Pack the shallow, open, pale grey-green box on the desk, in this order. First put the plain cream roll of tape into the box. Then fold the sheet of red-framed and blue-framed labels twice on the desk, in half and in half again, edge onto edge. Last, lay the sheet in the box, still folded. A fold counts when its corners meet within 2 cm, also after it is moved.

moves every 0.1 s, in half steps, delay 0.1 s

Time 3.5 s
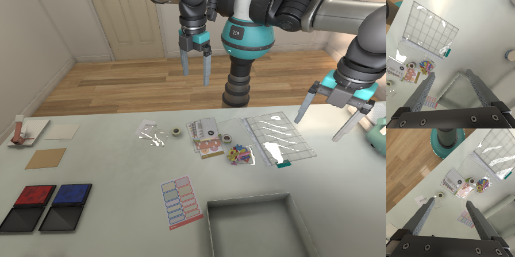C548 R498583376500600501571501430080e470532436 L573589323499600499571500430080e626544363

hold
R485504508496498502500 L486502506
R463512520490494508500 L464506519500500500497
R438520533484488512500 L436510531
R421524542477484514496 L421514539
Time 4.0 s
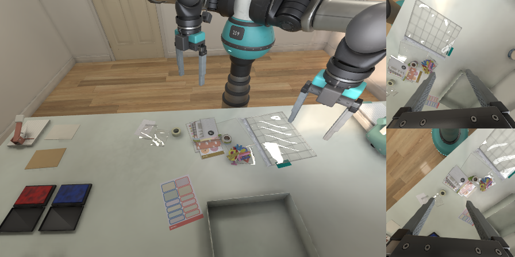C548 R492585379496600496574500432080e466533440 L568590326499600499571500430077e625543362

R412526547474484517500 L412514544
R409526550474484517500 L409514547500500500496e444462479
R410526548475482518500 L409514544e435462479
R412526550475482518497 L410514543e431470481
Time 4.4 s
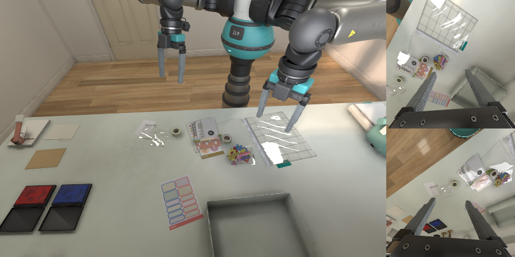C548 R475590387487597478581497441076e453537461 L551593334500600499571499430073e614536358

R413526548474482517500 L412516544e426472484
R412526547474484517500 L410514545501500501496e420476487
R420522544478486515500 L409514544e415480490
R435516536481488512500 L410516543e412484496
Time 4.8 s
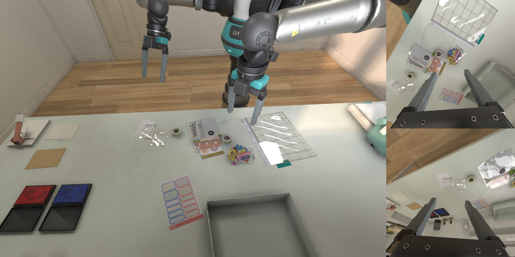C548 R454596400478587455589499454073e447545488 L529596345500600500571500430069e598529354

R459510522488492508500 L410516543
R483504509496498504500 L410514543500500500497
R497500500 L410514543
L410516543e409500517
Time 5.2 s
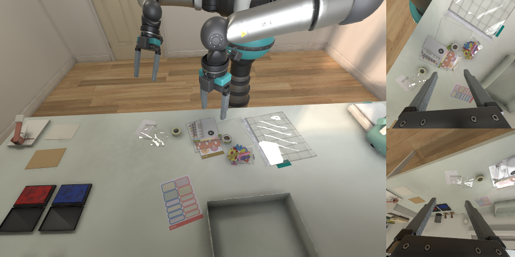C548 R447598404476582448591500459073e449549501 L509600355501600500571499430066e577527354

L412518544e412502523
L413522542
L414528544
L419536545
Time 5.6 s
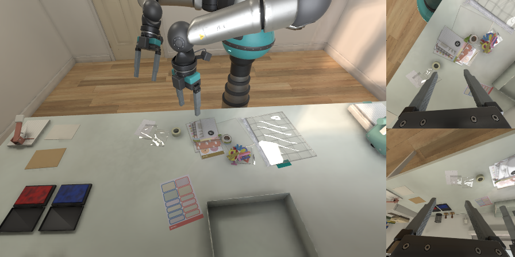C548 R447598404476582448591500458073e449549501 L489604365501600500571500430066e556528359

L427536542
L442532534
R500500500 L466522520e466512523
L485508508
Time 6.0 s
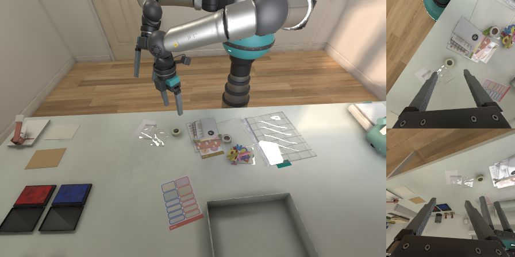C548 R447598404476582448591500458073e449549501 L476611372501600500571500430066e541535366

L497500500
hold
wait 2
R500502500 L500500500
R500510500e500508503 L500510500e501510499
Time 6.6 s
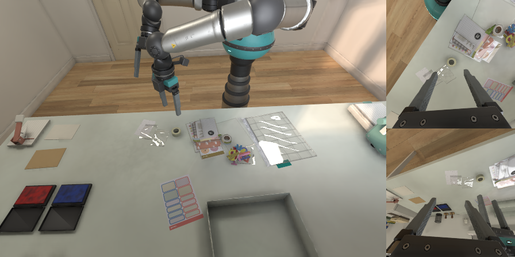C548 R447598404476582448591500458073e449549501 L474612373500600500571500430066e539535367

R500526500e500524503 L500526500e501526499
R500542500e501536501 L500542500e501538499
R500546500e501540501 L500546500e500542500
R500546500e501542501 L500546500e500544500
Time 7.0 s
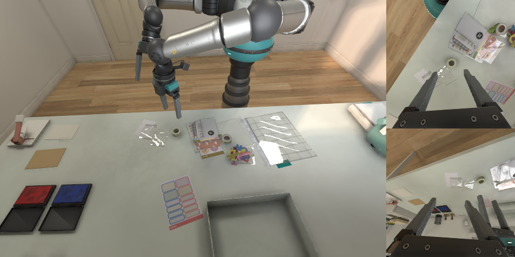C548 R446604404476582448591500458073e449553501 L474618373500600500571500430066e539540367

R500542500e501542501 L500542500e500542500
R500540500e501540501 L500540500e501540499
R500536500e500538500 L500536500e501536499
R500532500e500534500 L500532500e500532500
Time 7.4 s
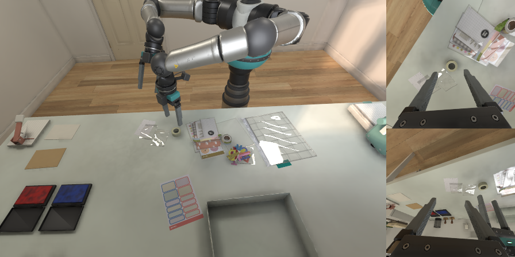C548 R446612404476582448591500458073e449563501 L474626373500600500571500430066e539550367

R500520500e501528501 L500522500e501524501
Le501514501
hold
R500500500
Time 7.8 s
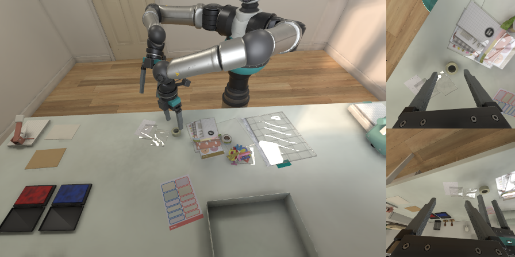C548 R447618404476582448591500458073e449569501 L474632373500600500571500430066e539555367

hold
hold
L501520496
L501538493
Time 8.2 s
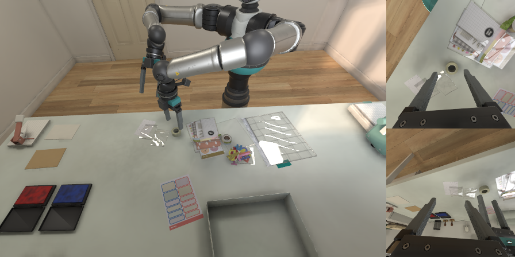C548 R447618404476582448591500458073e449569501 L474632373500600500571500430066e539555367

L501542493
L500538497
L500536500
L499532501
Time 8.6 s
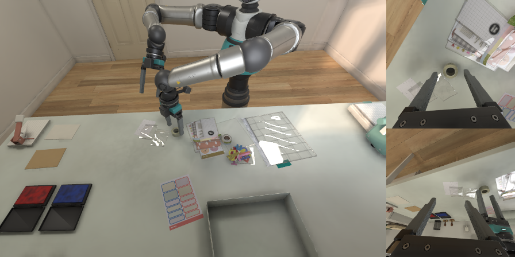C548 R447618404476582448591500458073e449569501 L474640372500600500571500430066e538560367

L500518500
L500506500
hold
L500500500500500500482
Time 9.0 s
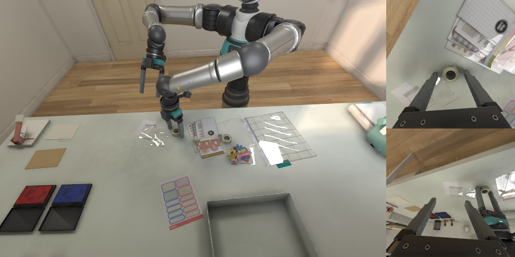C548 R447618404476582448591500458073e449569501 L474645372500600500571500430066e538563367

hold
hold
hold
L500500500500500500485
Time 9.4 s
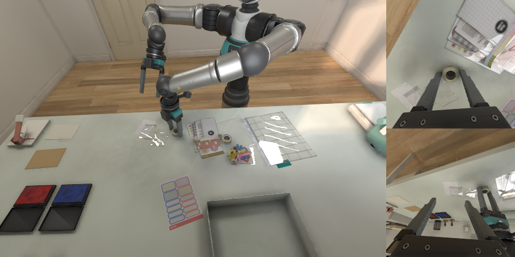C548 R447618404476582448591500458073e449569501 L474645372500600500571500430049e538563367

hold
hold
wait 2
L500500500500500500490
L500494500
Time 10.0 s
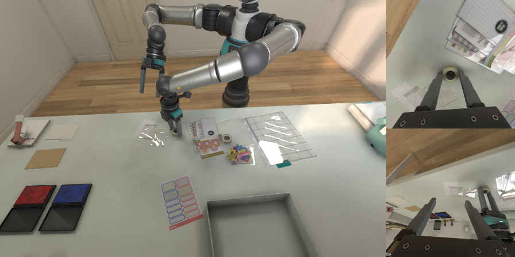C548 R447618404476582448591500458073e449569501 L474645372500600500571500430040e538563367

L500464500
L500432500e510458501
L500416500e510452504
L500420500e509458505
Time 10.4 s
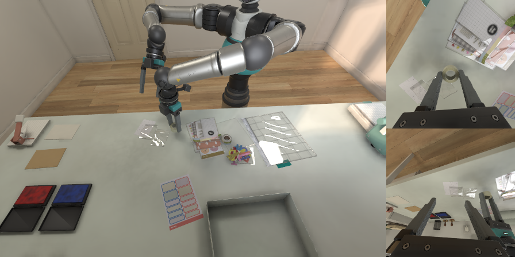C548 R447618404476582448591500458073e449569501 L474635372500600500571500430040e539558367

L500450500
hold
hold
hold
L512492478499496501500
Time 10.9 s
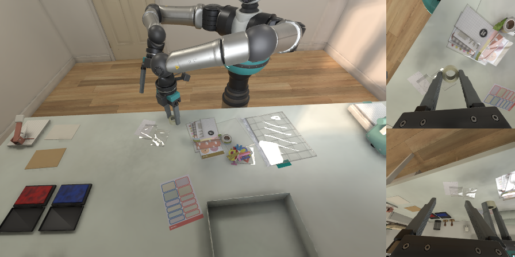C548 R447618404476582448591500458073e449569501 L474626372500600500571500430040e540552367

L525484452496492502500
L538480429494488503500
R500500500 L546482417493486505500
L548488411493486505500e554488473
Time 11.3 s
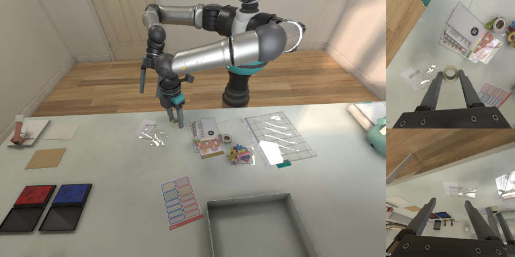C548 R447618404476582448591500458073e449569501 L479623363499600498575499434040e546551364

L549494410492486503500e550490478
L549498410492484503500e549498479
L549500407492484503500e550504481
L548502408492484503500e543508482
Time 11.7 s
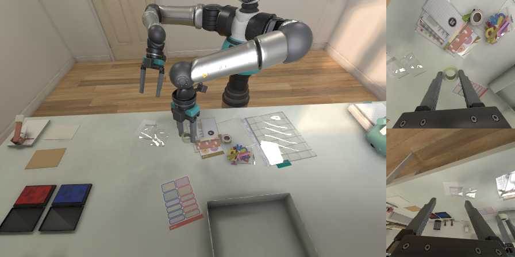C548 R446618404476582448591500458073e449569501 L488621346496600492581498441040e558549358

L549502410492486503500e540506485
L551504408492486503500e536510487
L549502407493484505500e532512489
L549502410493484505500e528514490
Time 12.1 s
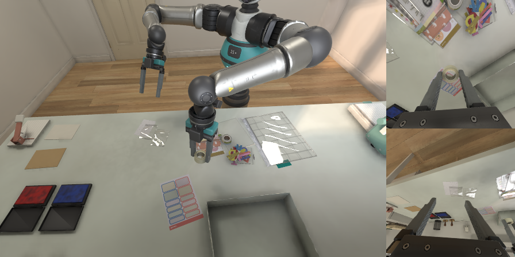C548 R447618404476582448591500458073e449569501 L501622323494599485588498453040e567551354

L549500410492484503500e521516492
L548500408492486503500e514518494
L548502408490486505500e508516494
L551504408490484505500e504520496
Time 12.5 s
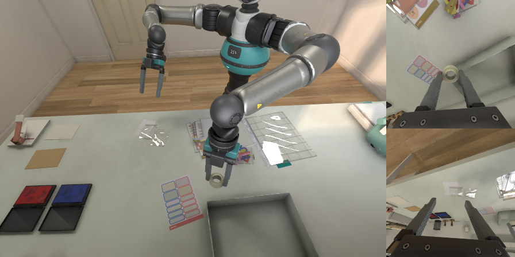C548 R447618404476582448591500458073e449569501 L512622303494598480593499463040e571555352

L547508413492484503500e489526498
L535534432494488503500
L521562459496494502500
L510576480
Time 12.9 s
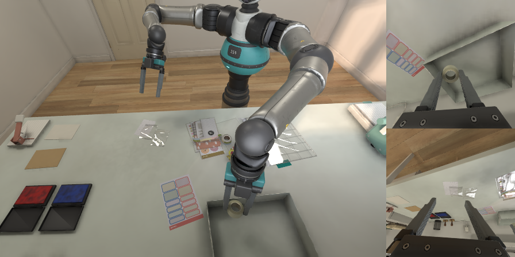C548 R447618404476582448591500458073e449569501 L522625285493596474597500474040e569561352

L503574494
L499558501
L499538501500500500510
L500518500500500500504
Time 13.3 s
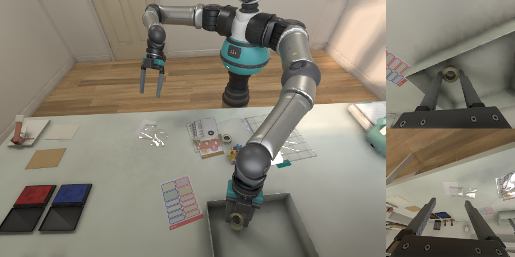C548 R447618404476582448591500458073e449569501 L523641282493596473597500475040e567570351

hold
L500500500
L500500500500500500512
hold
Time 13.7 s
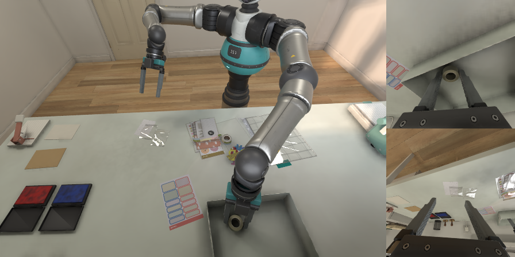C548 R447618404476582448591500458073e449569501 L523643282493596473597500475044e567572351

hold
hold
hold
hold
L500472500
